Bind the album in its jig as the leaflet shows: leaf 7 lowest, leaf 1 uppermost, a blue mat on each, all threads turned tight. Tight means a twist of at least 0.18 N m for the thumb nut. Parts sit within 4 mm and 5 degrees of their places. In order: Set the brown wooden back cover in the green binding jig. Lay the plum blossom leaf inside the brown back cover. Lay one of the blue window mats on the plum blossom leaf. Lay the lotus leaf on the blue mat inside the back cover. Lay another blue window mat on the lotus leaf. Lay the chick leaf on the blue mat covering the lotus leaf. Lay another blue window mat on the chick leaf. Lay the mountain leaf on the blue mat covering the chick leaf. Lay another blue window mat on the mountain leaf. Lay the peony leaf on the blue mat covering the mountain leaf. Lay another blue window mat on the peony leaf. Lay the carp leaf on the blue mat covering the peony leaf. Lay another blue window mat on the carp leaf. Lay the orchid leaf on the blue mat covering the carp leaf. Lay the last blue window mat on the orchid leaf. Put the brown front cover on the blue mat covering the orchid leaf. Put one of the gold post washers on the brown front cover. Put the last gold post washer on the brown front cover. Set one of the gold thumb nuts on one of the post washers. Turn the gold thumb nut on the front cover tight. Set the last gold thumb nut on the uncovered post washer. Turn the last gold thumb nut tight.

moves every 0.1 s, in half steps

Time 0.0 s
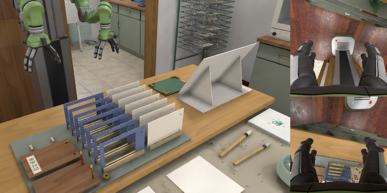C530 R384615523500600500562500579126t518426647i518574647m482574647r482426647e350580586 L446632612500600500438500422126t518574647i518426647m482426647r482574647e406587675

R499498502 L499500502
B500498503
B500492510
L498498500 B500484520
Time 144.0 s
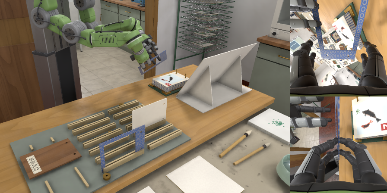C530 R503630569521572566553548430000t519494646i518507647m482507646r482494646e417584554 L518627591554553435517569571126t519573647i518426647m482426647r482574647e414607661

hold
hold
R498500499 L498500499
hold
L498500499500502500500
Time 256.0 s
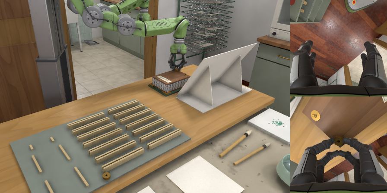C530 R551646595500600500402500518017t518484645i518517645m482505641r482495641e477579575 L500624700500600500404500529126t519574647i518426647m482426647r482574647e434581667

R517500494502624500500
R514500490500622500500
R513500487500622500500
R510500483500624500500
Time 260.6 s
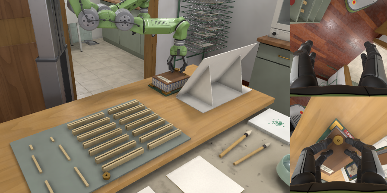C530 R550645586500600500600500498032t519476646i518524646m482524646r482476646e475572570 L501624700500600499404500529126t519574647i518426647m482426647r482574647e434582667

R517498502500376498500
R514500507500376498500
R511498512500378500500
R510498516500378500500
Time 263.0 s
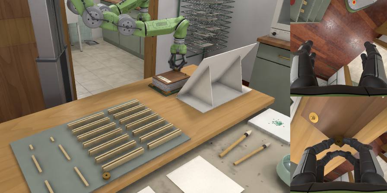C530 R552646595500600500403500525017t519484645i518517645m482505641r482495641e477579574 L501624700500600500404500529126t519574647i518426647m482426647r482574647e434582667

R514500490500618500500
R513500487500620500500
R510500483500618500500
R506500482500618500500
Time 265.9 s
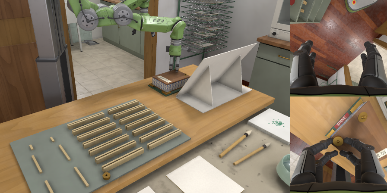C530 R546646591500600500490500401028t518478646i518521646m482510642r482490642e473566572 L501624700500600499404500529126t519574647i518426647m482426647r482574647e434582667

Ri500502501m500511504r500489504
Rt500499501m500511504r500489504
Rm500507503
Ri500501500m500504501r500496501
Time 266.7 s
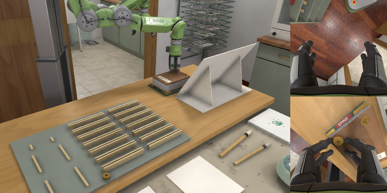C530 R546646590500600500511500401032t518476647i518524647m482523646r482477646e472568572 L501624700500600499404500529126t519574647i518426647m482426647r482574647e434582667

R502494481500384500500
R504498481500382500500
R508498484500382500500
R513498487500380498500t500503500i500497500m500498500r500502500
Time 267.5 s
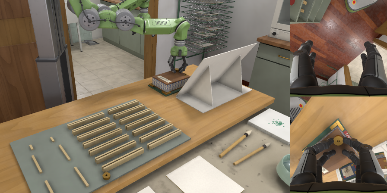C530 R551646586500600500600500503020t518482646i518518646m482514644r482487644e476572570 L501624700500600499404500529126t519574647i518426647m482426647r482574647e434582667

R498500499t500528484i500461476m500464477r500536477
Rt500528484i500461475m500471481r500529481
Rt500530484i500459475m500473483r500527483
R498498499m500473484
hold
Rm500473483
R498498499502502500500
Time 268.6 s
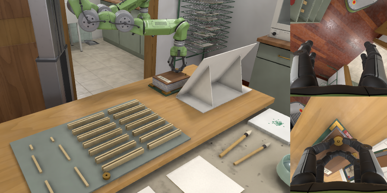C530 R550646586500600500599500489017t517483645i518517645m482505641r482495641e475574570 L501624700500600499404500529126t519574647i518426647m482426647r482574647e434582667

R494498499500534500500
R494498499500532500500
R496498499500520500500
hold
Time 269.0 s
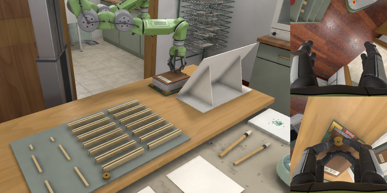C530 R549646587500600500595500470017t517483645i518517645m482505641r482495641e474573570 L501624700500600499404500529126t519574647i518426647m482426647r482574647e434582667

hold
R496498499500514500500
R494498499500526500500
R494498499500532500500
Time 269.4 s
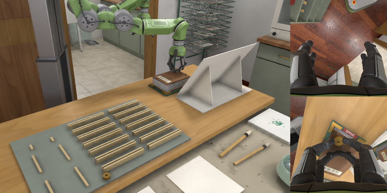C530 R549646587500600500592500462017t517483645i518517645m482505641r482495641e474573570 L501624700500600499404500529126t519574647i518426647m482426647r482574647e434582667

R494498499500534500500
R492498500500534500500
R494498499500532500500
R496498499500520500500
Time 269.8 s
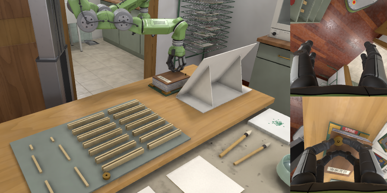C530 R548646587500600500581500442017t517483645i518517645m482505641r482495641e473572570 L501624700500600499404500529126t519574647i518426647m482426647r482574647e434582667

hold
Ri499459474m500473482
hold
R498498499502504500500
R496498499502514500500i499459474e498506499
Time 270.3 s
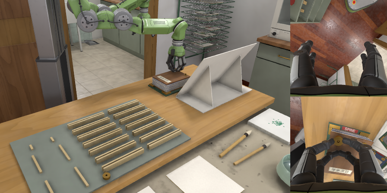C530 R548646587500600500579500439017t517483645i518516645m482505641r482495641e473572570 L501624700500600499404500529126t519574647i518426647m482426647r482574647e434582667

R494498499500526500500i499459474e496514501 Le502500501
R494498501500532500500i499459474
R494498501500534500500i498459474
R494498501500534500500i498459474
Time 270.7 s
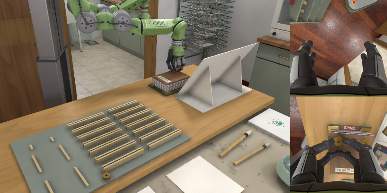C530 R547646588500600500566501425017t517483645i518516645m482505641r482495641e472573570 L501624700500600499404500529126t519574647i518426647m482426647r482574647e434582667

R494498501500532500500i498459474
R496498501500522500500i498459474
Rt502530485i498459474
Ri498459474
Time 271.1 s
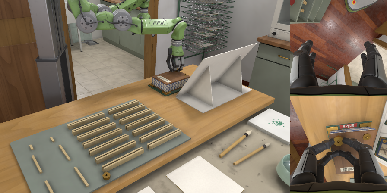C530 R547646588499600500554500416017t517483645i518516645m482505641r482495641e472573571 L501624700500600499404500529126t519574647i518426647m482426647r482574647e434582667

Ri498459474
R498498499500502498500t501530484i498459474
R496498499500514498500i498459474
R496498501500526500500i498459474
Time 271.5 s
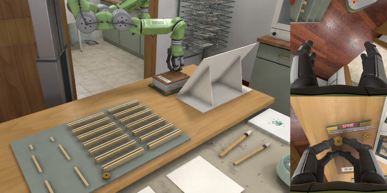C530 R546646589500600500549500413018t517483646i518517645m482505641r482495641e472573571 L501624700500600499404500529126t519574647i518426647m482426647r482574647e434582667

R495498503500532500500i498459474
R495498503500534500500t502530484i498459474
R495498503502534500500i497459474
R497498503500532500500i497459474
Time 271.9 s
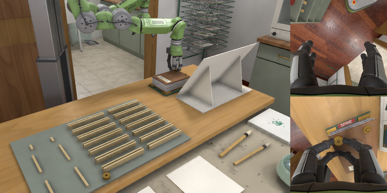C530 R546646589500600501528501404018t518483646i518517645m482505641r482495641e472572571 L501624700500600499404500529126t519574647i518426647m482426647r482574647e434582667

R496498501500522500500i497459474
Ri497459474
Ri497459474
Ri497459474
Rt501523489i498467482m500479487r500522487
Rt500508497i499488496m500492497r500508497
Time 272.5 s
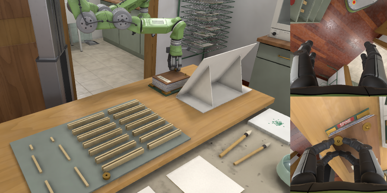C530 R546646590500600500522500402018t518483646i518517645m482505641r482495641e472571571 L501624700500600499404500529126t519574647i518426647m482426647r482574647e434582667

Rt500499500i500500501m500500501r500499500
Rt500499500i500501500m500501500
R498500499t500499499i500501499m500501499r500499499
Rt500499499i500502499m500502499r500499499
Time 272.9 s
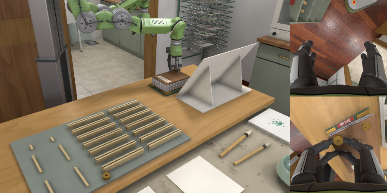C530 R546646590500600500522500402023t517480646i518519646m482507642r482492642e472571571 L500624700500600499404500529126t519574647i518426647m482426647r482574647e434582667

Rt501495500i500505500m500508501r500493501
Rt501493500i500507500m500513503r500488503
Rt501495501i500504501m500513504r500487504
Rt500499501m500510503r500490503
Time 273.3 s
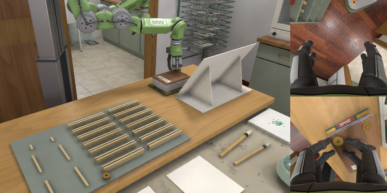C530 R546646590500600500521500402035t518474646i518525646m482520645r482480645e472571571 L501624700500600499404500529126t519574647i518426647m482426647r482574647e434582667

Rm500506502r500494502
R498494499m500504501r500496501
R498488499
R496478493
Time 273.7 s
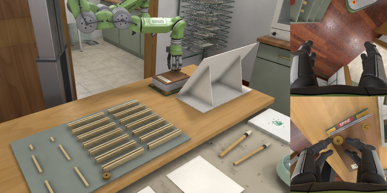C530 R546645590500600500521500402034t518475647i518525647m482524646r482476646e472571571 L501624700500600499404500529126t519574647i518426647m482426647r482574647e434582667

R492472483498496500500
R481474455496488501500
R468482427495482503500
R459492399491476504500
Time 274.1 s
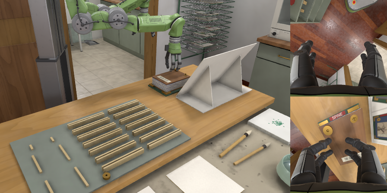C530 R542640579499600497530498405034t518475647i518525647m482525646r482475646e467570568 L501624701500600499404500529126t519574647i518426647m482426647r482574647e434582667

R453500382489472507500
R452506374489468507500
R452506374489468507500
R452506376487468507500
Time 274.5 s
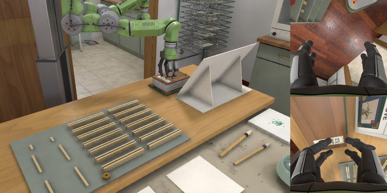C530 R532641553497599490551493414034t518475647i518525647m482525646r482475646e458573559 L500624700500600499404500529126t519574647i518426647m482426647r482574647e434582667

R450506376487470507500
R450506376487470505500
R452504376487470505500
R452506376487468505500
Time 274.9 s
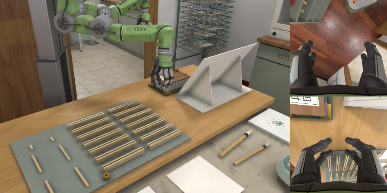C530 R523642527496598481569488428034t518475647i518525647m482525646r482475646e450577553 L500624700500600499404500529126t519574647i518426647m482426647r482574647e434582667

R452506376487468507500
R450506376487470507500
R450506376487470505500
R450506376487468505500
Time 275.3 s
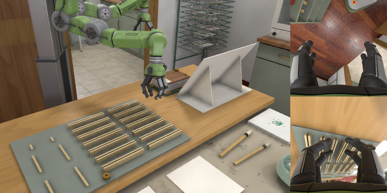C530 R513644501497596472584487447034t518475647i518525647m482525646r482475646e444581548 L501624700500600499404500529126t519574647i518426647m482426647r482574647e434582667

R450506378487468505500
R452504376487470505500
R452506376487470505500
R454506375487468505500
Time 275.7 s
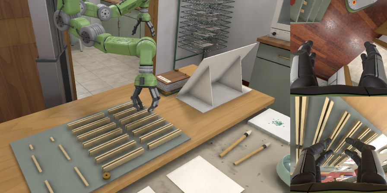C530 R503645475501593464594487468034t518475647i518525647m482525646r482475646e440585543 L500624700500600499404500529126t519574647i518426647m482426647r482574647e434582667

R452508376487468505500
R452504376487470505500
R450504376487470505500
R452504376487468505500
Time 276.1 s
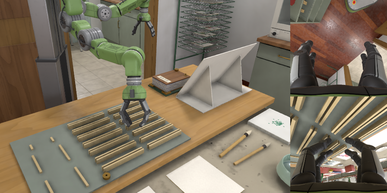C530 R493647449506591458599490491034t518475647i518525647m482525646r482475646e439587535 L501624700500600499404500529126t519574647i518426647m482426647r482574647e434582667

R452506374487468505500
R452506376486468503500
R452504376486470503500
R452504376487470505500
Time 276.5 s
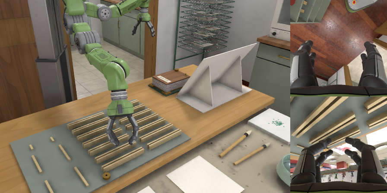C530 R484648422513587453599493514034t518475647i518525647m482525646r482475646e439587522 L501624700500600499404500529126t519574647i518426647m482426647r482574647e434582667

R452502374487470505500
R453504380489470505500
R456502391488472503500
R466500418490478502500
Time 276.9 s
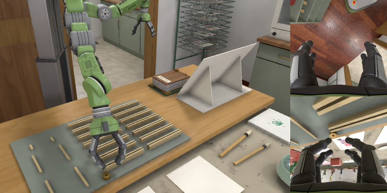C530 R474650398520584450594498534034t518475647i518525647m482525646r482475646e438582503 L501624700500600500404500529126t519574647i518426647m482426647r482574647e434582667

R479498447494486501500
R491496478
R497494495
hold
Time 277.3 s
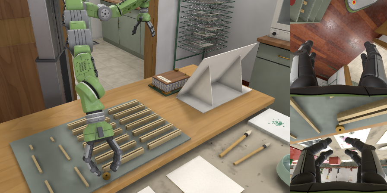C530 R473650393521584450592500538034t518475647i518525647m482525646r482475646e437579497 L501624700500600500404500529126t519574647i518426647m482426647r482574647e434582667

hold
hold
hold
hold
R499498504
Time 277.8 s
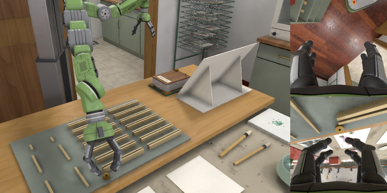C530 R473650393521584450592499538034t518475647i518525647m482525646r482475646e437578497 L501624700500600500404500529126t519574647i518426647m482426647r482574647e434582667

hold
hold
hold
R498498500
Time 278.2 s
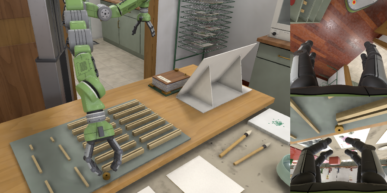C530 R473650394521584449592499538034t518475647i518525647m482525646r482475646e437579497 L501624700500600500404500529126t519574647i518426647m482426647r482574647e434582667

R499500502
R499504506498500500500
R500514508
R500526508
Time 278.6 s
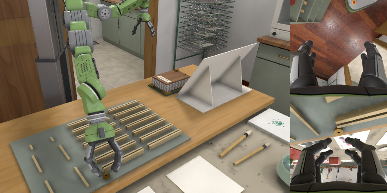C530 R473652395521583449592500538034t518475647i518525647m482525646r482475646e437580498 L501624700500600500404500529126t519574647i518426647m482426647r482574647e434582667

R499530506
R499528504
R497522503
R496512501
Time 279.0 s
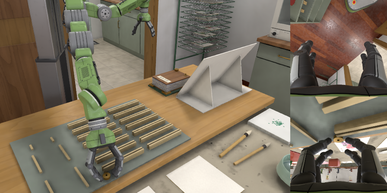C530 R473658395521583449592500538034t518475647i518525647m482525646r482475646e438581497 L501624700500600500404500529126t519574647i518426647m482426647r482574647e434582667

R498504500t500505500i500495500m500495500r500505500
Ri500490500m500490500r500510500
Rt500505500i500495500m500496500r500504500
Rt500505500i500495500m500496500r500504500
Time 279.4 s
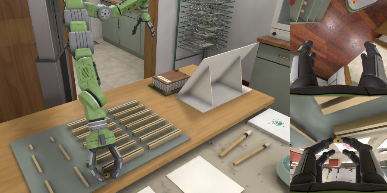C530 R474658395521583449592500538023t518480647i518519647m482518646r482482646e438581496 L501624700500600500404500529126t519574647i518426647m482426647r482574647e434582667

Rt500505500i500496500m500497500r500503500
Rt500509496i500485494m500486495r500513495
R497500503t500519491i500471486m500473487r500526487
Rt500524487i500464479m500469482r500530482
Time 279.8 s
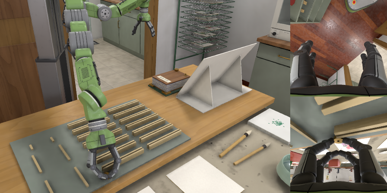C530 R473658395521583449592500538018t518483646i518517646m482505642r482494641e438581496 L501624700500600500404500529126t519574647i518426647m482426647r482574647e434582667

R499496502t500518492i500473487m500486493r500514493
R499494502t500510496i500482493m500496498r500505499
R499486502t500509497i500484494m500497499r500503500
R498474500r500504499
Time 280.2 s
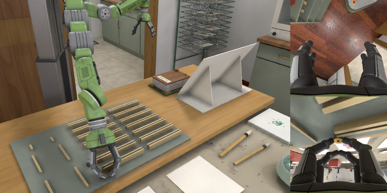C530 R473657395521583449592500538019t518482646i518517646m482506642r482493643e438581497 L501624700500600500404500529126t519574647i518426647m482426647r482574647e434582667

R502464510t500511496
R511456528500502500500
R526460556
R543464584t500513495i500482493m500494497r500507497
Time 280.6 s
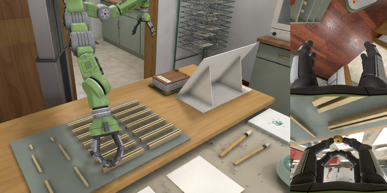C530 R477649402520583449593500537019t518482646i518517646m482506642r482494643e437583504 L500624700500600500404500529126t519574647i518426647m482426647r482574647e434582667

R554474606t500515494i500479491m500491495r500509495
R558480616500502500500t500517493i500476490m500488494r500512494
R559484618t500519491i500474487m500486492r500514492
R561488619t500521490i500471486m500483491r500516491
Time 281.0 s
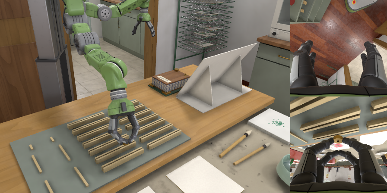C530 R489645426520583448593501536018t518482646i518516646m482505642r482495642e438589523 L501624700500600500404500529126t519574647i518426647m482426647r482574647e434582667

R561490619500502500500i500470485m500483490r500517490
R559492618t500522490i500469484m500482490r500518490
R559492620i500468483m500481489r500519489
R559494620502502500500t500522489
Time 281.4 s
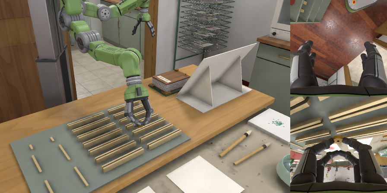C530 R502644451519583448594501535018t518483646i518516646m482505642r482495642e436591538 L501624700500600500404500529126t519574647i518426647m482426647r482574647e434582667

R562494621
R561494619
R559494620
R559494620500502500500t500523489i500467482m500480488r500520488
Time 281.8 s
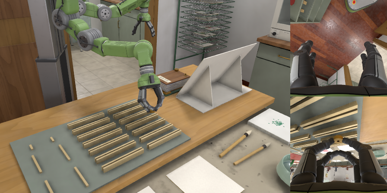C530 R514642475518583447594501534018t518483646i518516646m482505642r482495642e436591547 L501624700500600500404500529126t519574647i518426647m482426647r482574647e434582667

R560494621
R559494620
R561494619502500500500
R561492619502502500500
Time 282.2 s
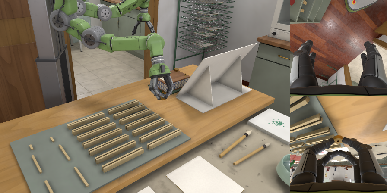C530 R526641500517583447594501533018t518483646i518516646m482505642r482495642e440590552 L501624700500600500404500529126t519574647i518426647m482426647r482574647e434582667

R559494620
R559494620
R559494620502500500500
R557492620502502500500
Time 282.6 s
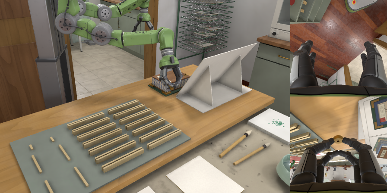C530 R539640525517583447595501532018t518483646i518516646m482505642r482495642e449587557 L501624700500600500404500529126t519574647i518426647m482426647r482574647e434582667

R557492618
R556492616
R558492616502500500500
R559492618
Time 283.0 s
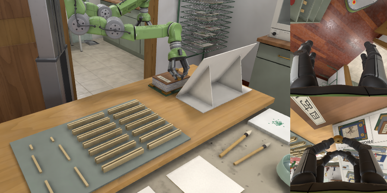C530 R551639549516583447595501530018t518483646i518516646m482505642r482495642e463582566 L501624700500600500404500529126t519574647i518426647m482426647r482574647e434582667

R556492614501502498500
R553492609
R544492590
R529492563502500500500
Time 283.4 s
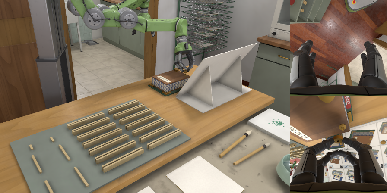C530 R562638570516583446596501529018t518483646i518516646m482505642r482495642e478572578 L501625701500600500404500529126t519574647i518426647m482426647r482574647e434582667

R516494533
R505496511t500520491i500470485m500483491r500516491
Rt500513494i500479491m500492496r500508496
Rt500509497i500485494m500497499r500502499
